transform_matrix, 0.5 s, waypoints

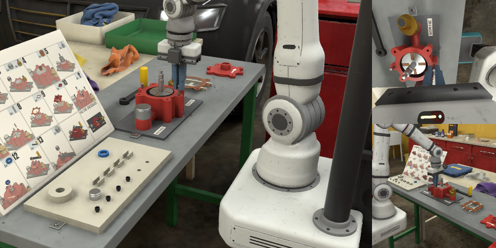R 402 -114 87, 1 0 -100, -100 -5 -1, 6. Camera -94 989 558, 35 -83 -44, -92 -40 1
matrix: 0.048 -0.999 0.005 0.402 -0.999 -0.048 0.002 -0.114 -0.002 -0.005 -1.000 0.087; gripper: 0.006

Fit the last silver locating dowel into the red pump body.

matrix: 0.048 -0.999 0.006 0.402 -0.999 -0.048 0.002 -0.114 -0.002 -0.006 -1.000 0.075; gripper: 0.000
